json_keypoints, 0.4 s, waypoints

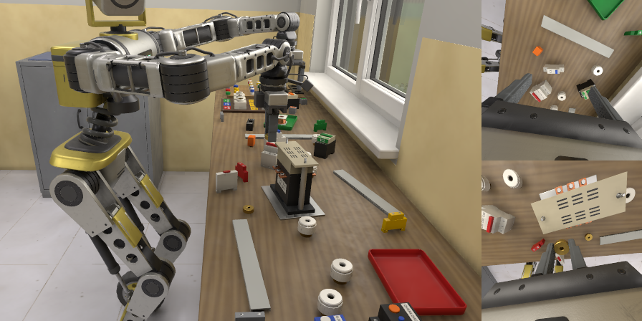R 476 -128 175, 1 0 -100, 26 -97 0, 27. L 506 249 225, 0 0 -100, 95 31 0, 110. Base. Camera 480 -1080 502, -8 92 -39, 99 10 3
{"right": {"points": [475.0, -128.0, 294.6, 469.8, -105.3, 174.6, 482.0, -150.5, 174.6]}, "left": {"points": [505.8, 248.8, 344.8, 567.3, 269.3, 224.7, 443.8, 228.7, 224.9]}, "base": [0.0, 0.0, 0.000]}

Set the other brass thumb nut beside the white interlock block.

{"right": {"points": [414.9, -175.8, 197.0, 414.9, -165.4, 77.0, 416.0, -185.7, 76.9]}, "left": {"points": [505.7, 248.9, 344.9, 567.2, 269.5, 224.8, 443.7, 228.8, 225.0]}, "base": [0.0, -0.1, 0.000]}
